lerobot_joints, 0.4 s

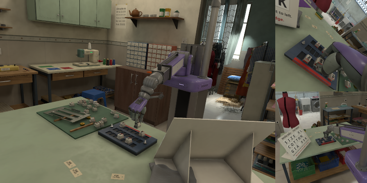R joints -18 79 85 -8 -43 13, 683 210 81, -1 0 -100, 99 16 -1, 3, tips 15 31 122, 16 65 123, 7 33 76, -8 29 69, -17 31 61. Torso joints 668. Base. Camera 1357 857 518, -68 -68 -27, -72 69 8
{"j1.pos": -18.5, "j2.pos": 79.3, "j3.pos": 85.5, "j4.pos": -7.8, "j5.pos": -43.3, "j6.pos": 13.0, "grip.pos": 3, "thumb_x.pos": 14.8, "thumb_y.pos": 31.3, "thumb_z.pos": 121.8, "index_x.pos": 15.6, "index_y.pos": 65.5, "index_z.pos": 122.6, "middle_x.pos": 6.7, "middle_y.pos": 33.0, "middle_z.pos": 75.7, "ring_x.pos": -8.0, "ring_y.pos": 29.1, "ring_z.pos": 69.3, "little_x.pos": -16.9, "little_y.pos": 30.8, "little_z.pos": 61.3, "t1.pos": 667.7, "forward.pos": 0.0, "left.pos": 0.0, "turn_left.pos": 0.0}

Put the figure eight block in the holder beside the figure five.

{"j1.pos": -19.8, "j2.pos": 76.9, "j3.pos": 92.6, "j4.pos": -11.5, "j5.pos": -41.2, "j6.pos": 18.8, "grip.pos": 0, "thumb_x.pos": 16.0, "thumb_y.pos": 37.0, "thumb_z.pos": 120.6, "index_x.pos": 16.3, "index_y.pos": 59.9, "index_z.pos": 121.7, "middle_x.pos": 6.6, "middle_y.pos": 32.9, "middle_z.pos": 75.4, "ring_x.pos": -8.3, "ring_y.pos": 28.7, "ring_z.pos": 68.6, "little_x.pos": -16.7, "little_y.pos": 31.3, "little_z.pos": 62.6, "t1.pos": 667.8, "forward.pos": -0.2, "left.pos": 0.0, "turn_left.pos": 0.0}
